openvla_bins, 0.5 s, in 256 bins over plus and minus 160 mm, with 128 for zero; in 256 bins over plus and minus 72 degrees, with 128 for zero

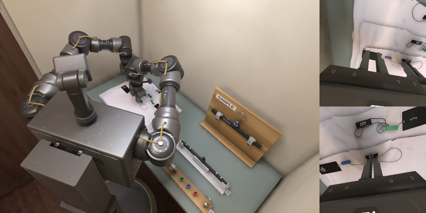R -137 -39 1288, -3 64 77, 65 60 -47, 7. L -203 -170 1340, -3 64 77, 65 59 -47, 19. Base. Camera 1005, 3 -64 -77

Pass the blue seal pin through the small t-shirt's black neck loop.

125 130 126 128 128 128 27 128 128 128 128 128 128 44 128 128 128
